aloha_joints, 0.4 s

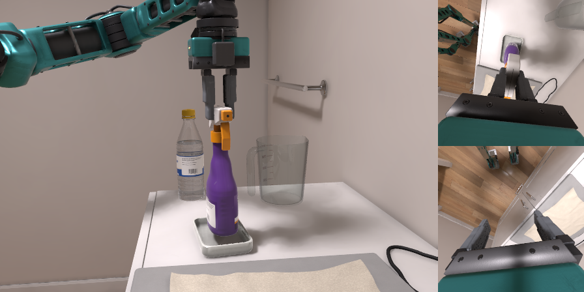R joints 112 9 -82 96 -66 98 -89, 345 38 289, 0 0 -100, 0 100 0, 94. L joints 39 103 -25 102 103 -101 -31, 316 510 238, 0 0 -100, 61 79 0, 24. Torso joints 240. Camera 740 -3 318, -63 75 -20, 77 64 -2
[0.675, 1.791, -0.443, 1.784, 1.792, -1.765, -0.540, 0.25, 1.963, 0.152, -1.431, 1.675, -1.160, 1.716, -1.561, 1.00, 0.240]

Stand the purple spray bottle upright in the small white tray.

[0.680, 1.815, -0.522, 1.809, 1.796, -1.691, -0.542, 0.17, 1.963, 0.153, -1.431, 1.678, -1.160, 1.715, -1.560, 1.00, 0.241]
